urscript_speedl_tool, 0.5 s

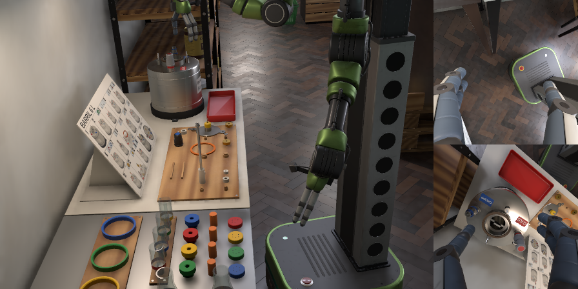R -164 550 1977, 0 100 1, 61 1 -79, 107, tips 0 -63 146, 12 62 147, -12 62 146. L 207 856 1218, -26 94 22, 36 -12 93, 126, tips 0 75 145, 12 -74 147, -12 -74 147. Base. Camera 868, -3 47 88, 100 6 0

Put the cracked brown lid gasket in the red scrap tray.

speedl(in_tool([-0.050, -0.039, 0.109, 0.01, -0.01, -0.20]), a=5) # right
rq_move(37) # right
set_thumb([0.000, 0.000, 0.000]) # right
set_index([0.000, 0.000, 0.000]) # right
set_middle([0.000, 0.000, 0.000]) # right
speedl(in_tool([0.000, 0.000, 0.000, 0.00, 0.00, 0.00]), a=5) # left
rq_move(0) # left
set_thumb([0.000, 0.000, 0.000]) # left
set_index([0.000, 0.000, 0.000]) # left
set_middle([0.000, 0.000, 0.000]) # left
set_base([0.000, 0.000, 0.000])
